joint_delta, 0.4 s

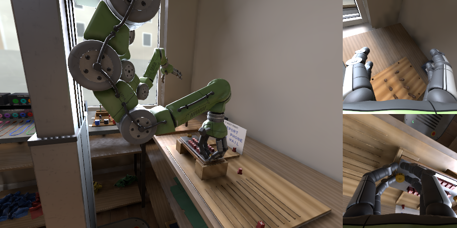R joints -7 -28 48 91 123 144 15, 391 -159 103, 1 0 -100, -42 91 0, 3, tips 19 -11 145, 18 9 144, -18 18 147, -18 -18 147. L joints 42 4 35 103 146 109 -106, 498 572 352, 59 52 -62, 78 -57 26, 126, tips 18 74 147, 18 -74 147, -18 -74 147, -18 74 147. Torso joints 763. Base. Camera 26 -619 425, 36 89 -27, 93 -36 5

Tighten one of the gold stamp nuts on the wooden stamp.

R481540432545463546829513t500495502i500508503m500494499r500506500 B500500500
